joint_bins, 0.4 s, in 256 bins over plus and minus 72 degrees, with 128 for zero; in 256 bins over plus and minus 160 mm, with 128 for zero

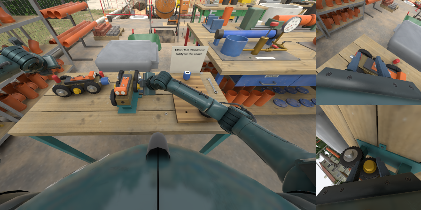R joints 54 11 -63 84 38 -51 -41, 577 100 902, 54 58 -61, -74 -2 -68, 44. L joints 70 72 -68 88 40 -56 -122, 601 545 1005, 71 41 -58, 50 -87 -1, 44. Torso joints 373. Base. Head 0 50. Camera 106 0 1296, 64 0 -77, 0 -100 0

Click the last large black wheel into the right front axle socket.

129 140 129 143 132 120 127 112 128 128 128 128 128 128 128 101 128 128 128 128 128 128
